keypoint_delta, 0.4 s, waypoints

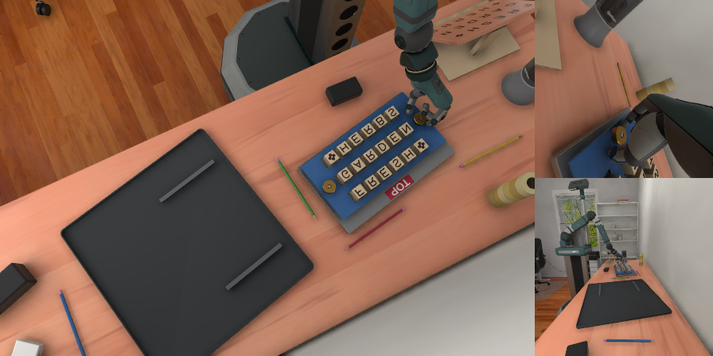R 364 1047 417, -16 96 -24, 84 0 -55, 23, tips 15 20 124, 14 74 125, 7 43 74. Base. Camera 1849, 0 97 24, 100 0 0

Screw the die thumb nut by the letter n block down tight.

R501504496505500497491501507t500506500i500494500m500500500 B500500500
